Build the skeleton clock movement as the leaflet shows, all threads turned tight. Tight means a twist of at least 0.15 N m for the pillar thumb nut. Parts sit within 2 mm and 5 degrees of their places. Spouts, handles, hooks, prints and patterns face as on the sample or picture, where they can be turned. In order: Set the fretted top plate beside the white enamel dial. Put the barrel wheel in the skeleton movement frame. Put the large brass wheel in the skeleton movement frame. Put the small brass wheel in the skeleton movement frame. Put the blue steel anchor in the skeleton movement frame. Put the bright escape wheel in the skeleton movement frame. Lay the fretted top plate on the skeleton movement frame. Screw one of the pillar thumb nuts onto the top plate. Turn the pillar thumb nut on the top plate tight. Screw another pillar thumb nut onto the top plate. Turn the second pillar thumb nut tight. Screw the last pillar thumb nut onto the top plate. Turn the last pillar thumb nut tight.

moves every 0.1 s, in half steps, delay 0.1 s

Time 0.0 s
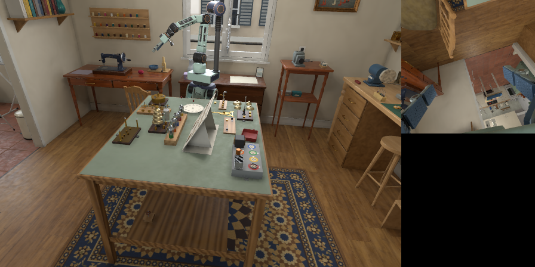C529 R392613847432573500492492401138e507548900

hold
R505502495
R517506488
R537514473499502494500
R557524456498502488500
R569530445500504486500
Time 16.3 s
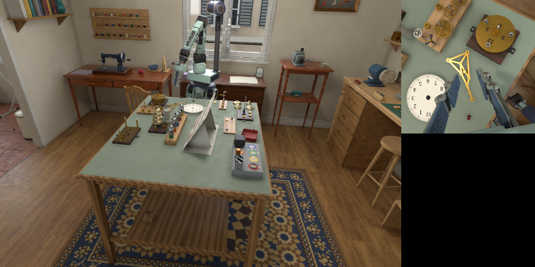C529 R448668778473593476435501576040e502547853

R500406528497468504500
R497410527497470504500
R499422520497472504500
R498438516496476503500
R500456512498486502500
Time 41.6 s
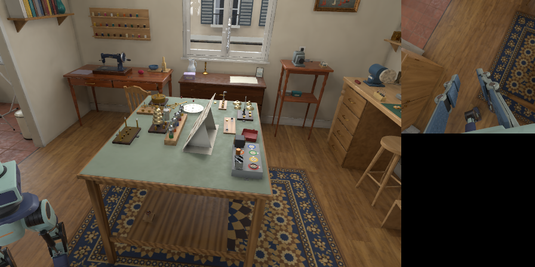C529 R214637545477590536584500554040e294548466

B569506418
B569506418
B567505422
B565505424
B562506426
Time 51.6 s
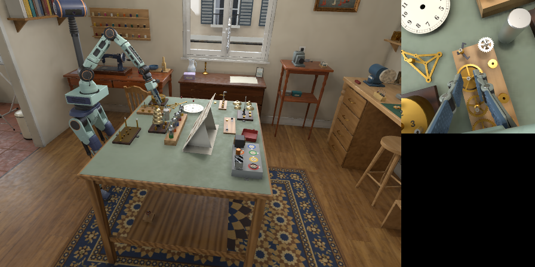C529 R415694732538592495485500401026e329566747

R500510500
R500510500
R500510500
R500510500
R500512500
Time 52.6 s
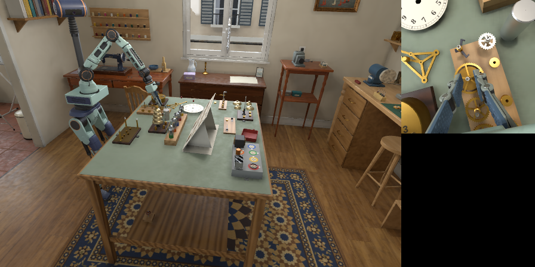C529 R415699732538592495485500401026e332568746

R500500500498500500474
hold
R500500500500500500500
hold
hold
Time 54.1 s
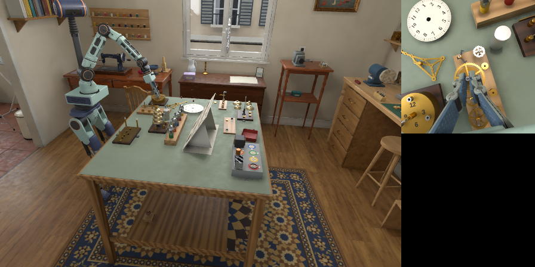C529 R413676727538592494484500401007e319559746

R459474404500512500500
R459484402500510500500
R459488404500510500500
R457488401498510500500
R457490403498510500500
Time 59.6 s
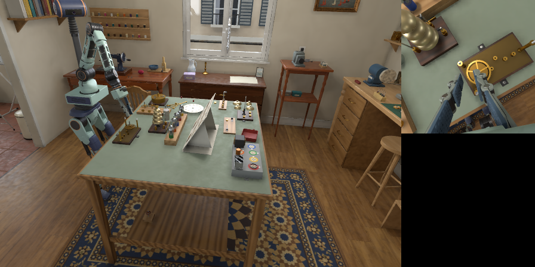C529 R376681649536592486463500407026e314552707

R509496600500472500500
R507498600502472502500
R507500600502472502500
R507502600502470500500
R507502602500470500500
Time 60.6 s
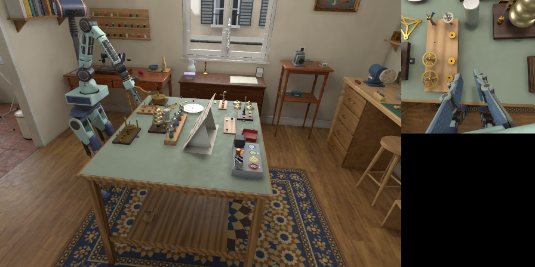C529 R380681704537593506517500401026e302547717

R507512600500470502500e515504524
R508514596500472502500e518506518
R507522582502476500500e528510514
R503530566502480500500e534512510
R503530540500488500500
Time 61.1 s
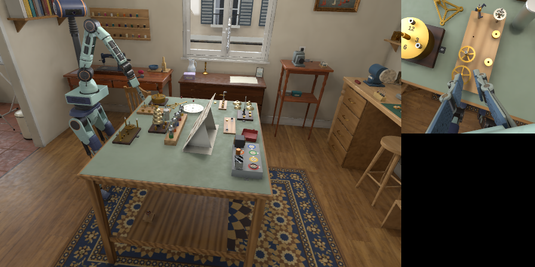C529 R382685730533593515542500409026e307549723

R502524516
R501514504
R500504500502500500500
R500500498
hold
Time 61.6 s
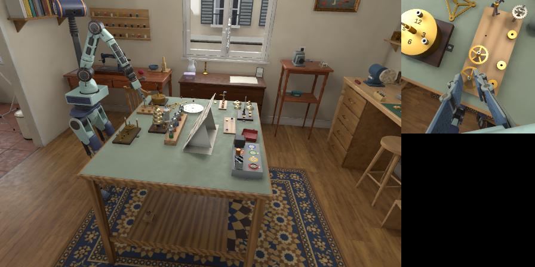C529 R382691736533593517546500411026e313551723

hold
R500500500
R500504500500498500500
R500508500
R500510500500498500500
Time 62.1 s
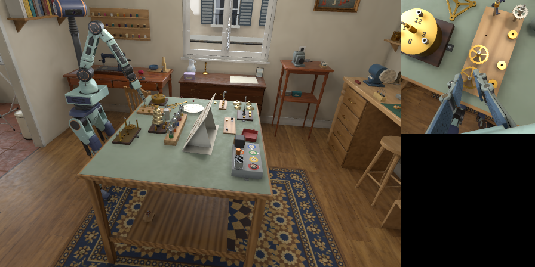C529 R382691735532593517547500412026e313551723

R500510500
R500510500
R500512500
R498512500
R498510500
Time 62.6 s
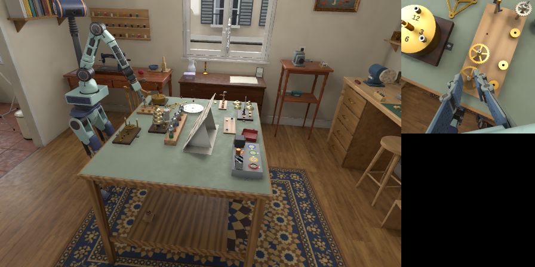C529 R382694735532593518548500412026e316552721

R500510500
R500512500
R500512500
R500510500
R500510500
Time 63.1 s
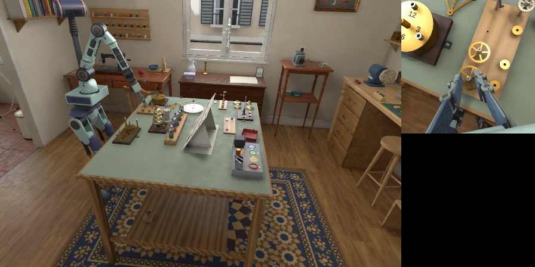C529 R382697735532593518548500412026e319554717

R500510500
R500506500
hold
R500500500
hold
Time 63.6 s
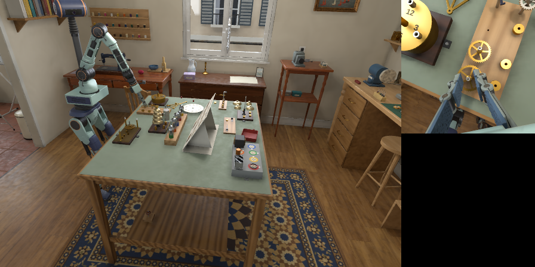C529 R382699736532593518548500412026e321555713

hold
R500500500500500500474
hold
hold
hold
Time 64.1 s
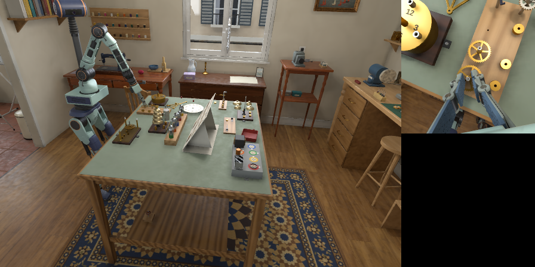C529 R382699735532593518548500412012e321555713

hold
hold
R500498500
R500490500e488494520
R500478500e475486542
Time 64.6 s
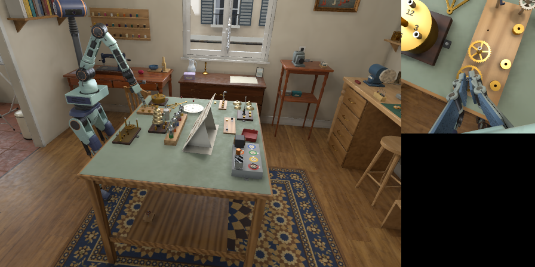C529 R382699735532593518548500412007e321555713

R500458500e456478552
R500440500500500498500e439472546
R499420494
R500410484500502500500
R497424464500512502500
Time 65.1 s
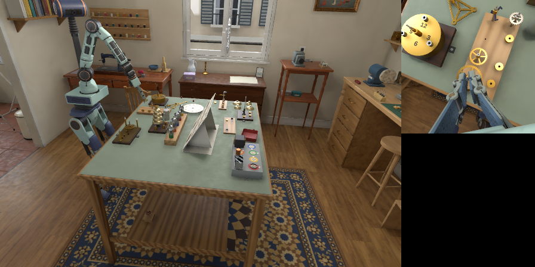C529 R382682735533593518548500412007e307549724

R495448448500524502500
R495468434500532500500
R494480424498536500500
R493488418498538500500
R493490416498538500500
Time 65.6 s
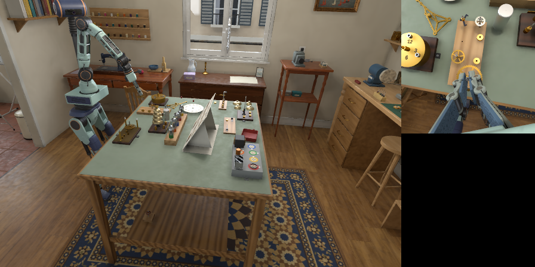C529 R380671718536593509524500403007e293545720

R493490414500536500500
R493490416500536500500
R493492416498536500500
R493492416498536500500
R493494416498536500500
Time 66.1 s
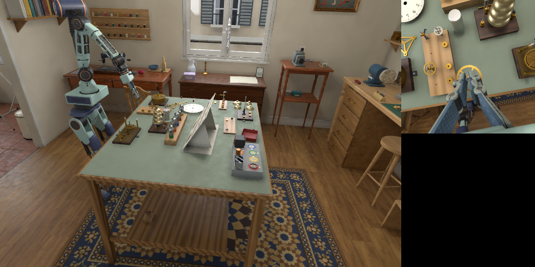C529 R378668695537593497489500401007e290545717

R491496416498536502500
R491496416498536500500
R493496414500536500500
R493500416500536500500
R493500414498538500500
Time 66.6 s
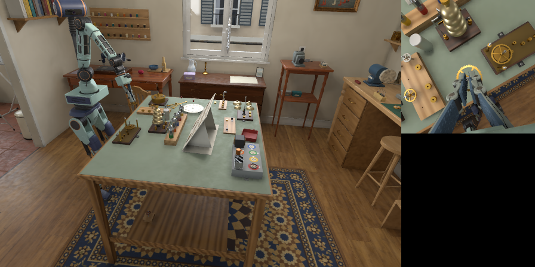C529 R375667672533593485457501410007e293545716

R491500414498538500500
R491500416498536500500
R493502414498536500500e551516503
R491504416498536500500e555518501
R492506422500536500500e556520495
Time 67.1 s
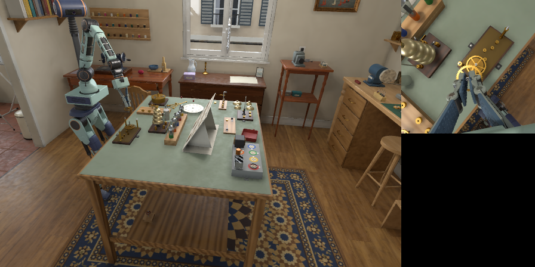C529 R373667649525593474428500430007e305548716

R492512424500534500500e557524490
R493530432498530500500e560528484
R495550446498522500500e560530478
R496570468498512498500
R498578486
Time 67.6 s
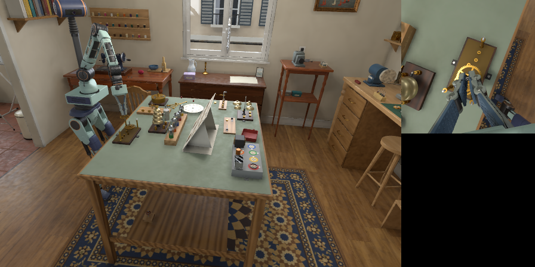C529 R371676631517593468412500452007e321555712

R497564496
R498540502
R499516504
R500504502
hold
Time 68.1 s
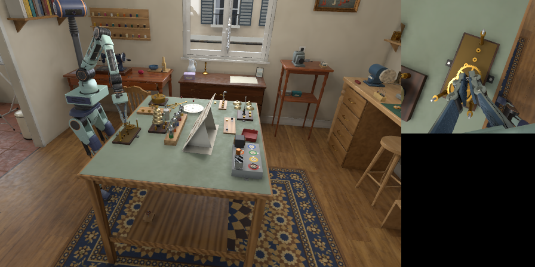C529 R371688630518593468412500452007e328560706

hold
hold
R500504500500502502500
R500508502
R500510502
R500510500
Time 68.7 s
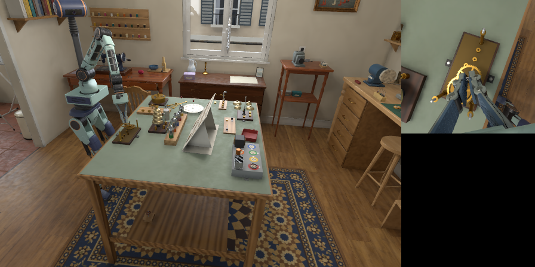C529 R371689630517593468412499453007e329561706

R500510500
R500510500
R498510500
R500510500
R500510500
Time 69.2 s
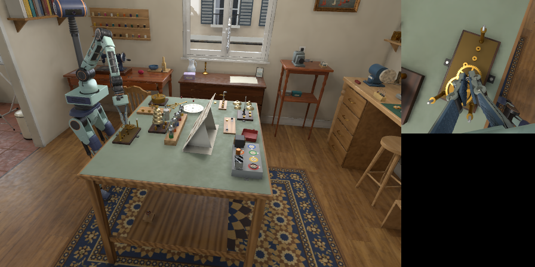C529 R371693630517593468412499453007e330562704

R500510500
R500510500
R500500500
hold
hold
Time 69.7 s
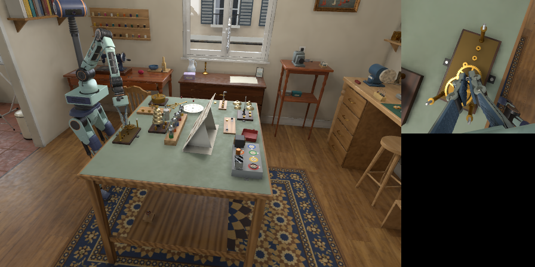C529 R371693630517593468412499453007e331562703

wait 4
R500498500
R500496500
R500496500
R502498498500502498500
R502502498
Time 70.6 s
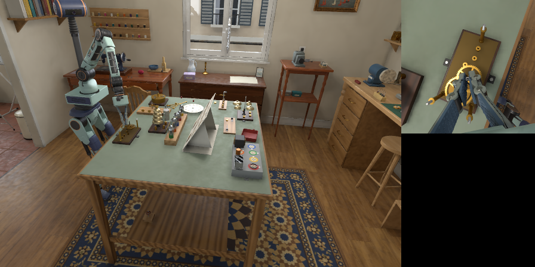C529 R371693630517593468412500453007e330562704

R500504500
R500506500
R500508500
R500510500
R498510500
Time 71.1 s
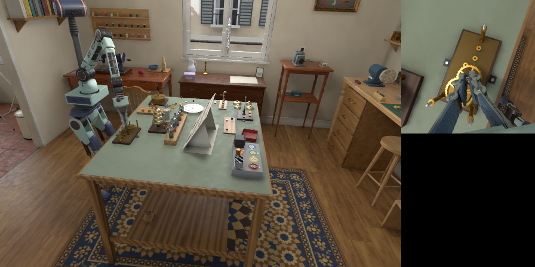C529 R371694630517593467411500454007e331563703

R500510500
R500508500
R500506498
hold
hold
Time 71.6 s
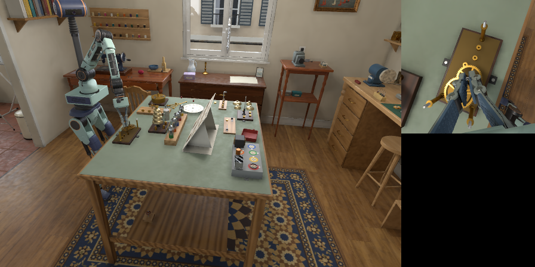C529 R371696630517593467411500454007e331564701

R500500500
hold
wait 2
R500500500500500500511
hold
hold
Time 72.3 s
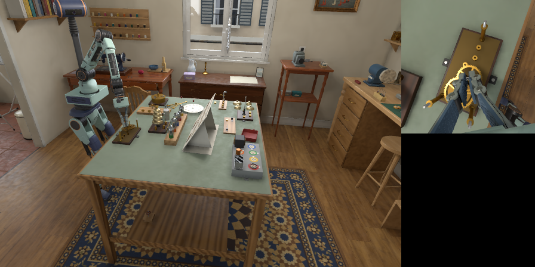C529 R371696630517593467411500454007e331563702

hold
hold
hold
R500490498
R500476500
R501452508
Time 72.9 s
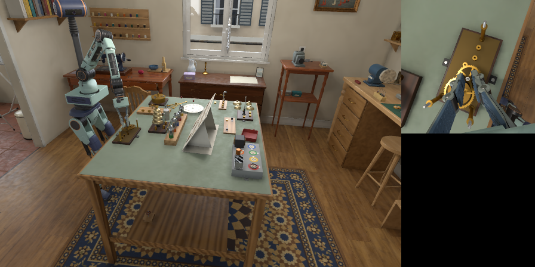C529 R371695630517593467411500454018e331563702

R505434520502498500508
R512436547500488500500
R519452570500480500500
R524474588500478500500
R524490594500476500500
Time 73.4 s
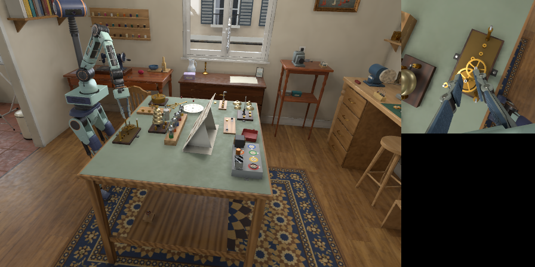C529 R374681639520593469415501447026e322556713

R525498596500476502500
R525498596500476502500
R527498597500476500500
R524498594500476498500
R525500596500476500500
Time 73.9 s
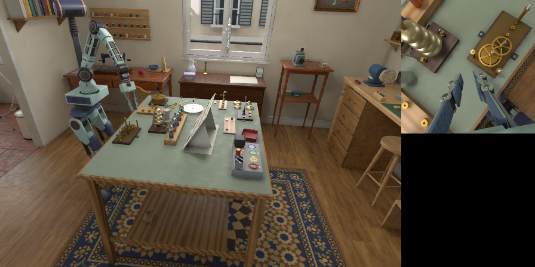C529 R381679666526593474430500429026e314552723

R525502598500476500500
R525504596502476500500
R523506596502476500500
R522506594500476500500
R525508596500476500500
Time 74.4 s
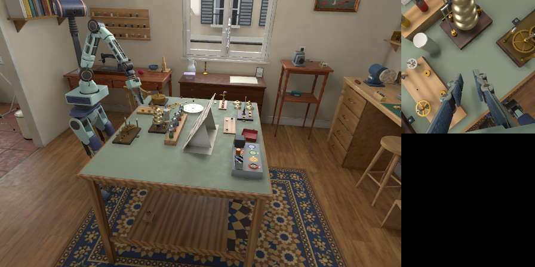C529 R387680692532593480447500415026e310551731

R525510598502476500500
R525512596502476500500
R525512596502476498500
R524512594500476498500
R521522584500478500500
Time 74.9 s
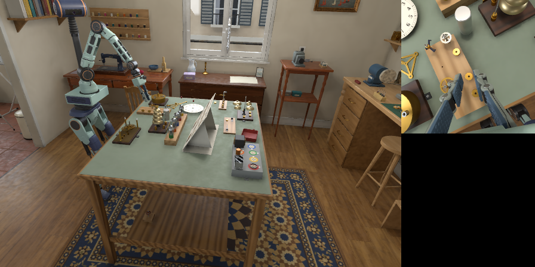C529 R394682719536592488468500405026e311553738

R517532568502482500500
R509532539502490500500
R504526514
R501514504
hold
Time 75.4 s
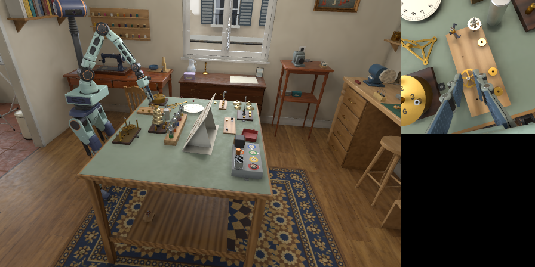C529 R398690734537592492481500402026e317557743

hold
R498500500
R500504502
R500508502
R500510502
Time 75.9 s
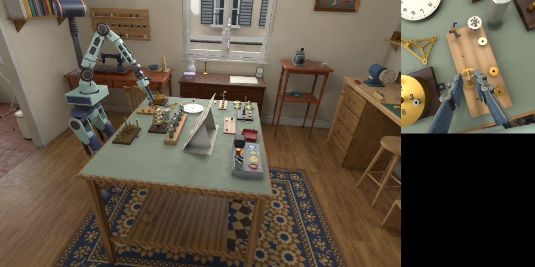C529 R398691734537592493481500402026e317557743

R498512500
R500510500
R500510500
R500512500
R500512500
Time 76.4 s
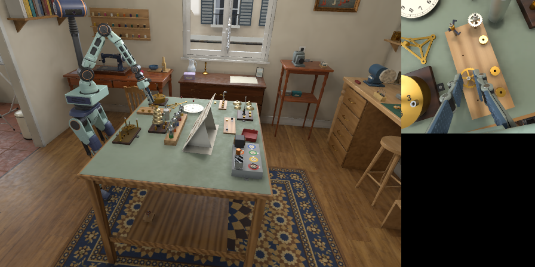C529 R398693734537592493481500402026e320558743

R500510500
R500510500
R500512500
R500510500
R500506500
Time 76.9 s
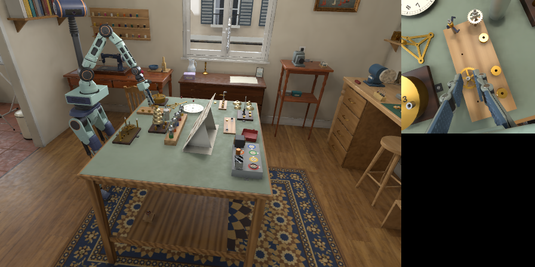C529 R398697734537592493481500402026e322560743

hold
hold
hold
R500500500500500498474
hold
R500500500500500500500
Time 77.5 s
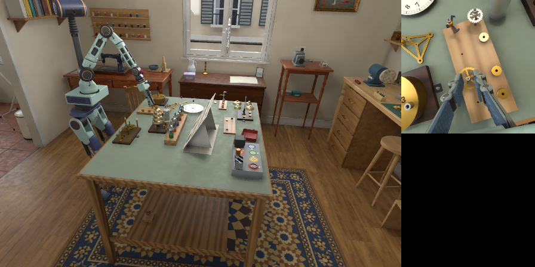C529 R398697734538592493481500402019e323560743

hold
hold
hold
R500494500
R500484500
R498468500
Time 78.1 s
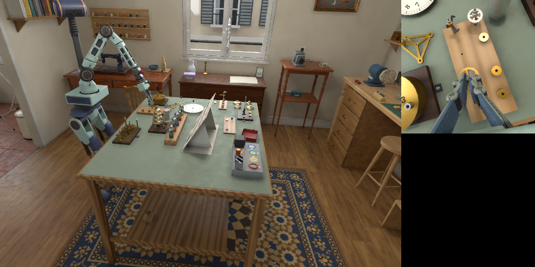C529 R398697734538592493481500402007e322560743

R500450500
R499430496
R499412490e436468490
R494414469500502500500e439470480
R490430441500504500500e451474464
